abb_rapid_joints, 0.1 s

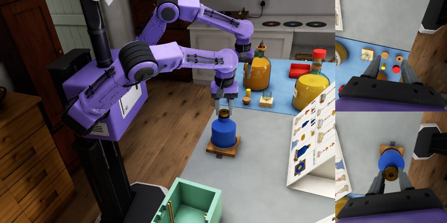R joints 134 -4 48 79 124 80 111, 498 40 181, 0 0 -100, -99 -15 0, 38. L joints 146 -7 -20 88 39 -73 82, 542 334 193, 0 0 -100, -100 10 0, 57. Torso joints 693. Base. Camera 594 -819 768, -30 78 -55, 95 29 -11
T_ROB_R: MoveAbsJ [133.6,-3.7,48.0,79.0,123.8,80.1,111.4], vmax, fine, tool0;
T_ROB_R: g_MoveTo 38.1;
T_ROB_L: MoveAbsJ [146.1,-6.7,-20.5,88.5,39.3,-73.4,81.9], vmax, fine, tool0;
T_ROB_L: g_MoveTo 56.6;
Set_torso [692.8];
Set_base [0.0,0.0,0.0];

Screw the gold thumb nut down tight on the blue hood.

T_ROB_R: MoveAbsJ [136.7,-6.7,43.8,79.1,130.9,77.8,143.0], vmax, fine, tool0;
T_ROB_R: g_MoveTo 30.2;
T_ROB_L: MoveAbsJ [146.1,-6.7,-20.5,88.6,39.3,-73.2,81.8], vmax, fine, tool0;
Set_base [0.1,0.0,0.0];
